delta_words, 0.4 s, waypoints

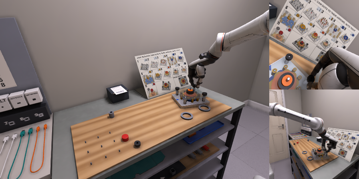R 353 368 819, -1 100 -2, -35 2 94, 8, tips 20 45 177, 22 86 178, 9 63 99, -14 59 89, -30 57 80. Base. Camera 1257, -3 42 91, 100 8 0

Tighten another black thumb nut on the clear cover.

R left 1 up 1 open 7t494496500i507505500m500500500r500500499l500500500 B500500500
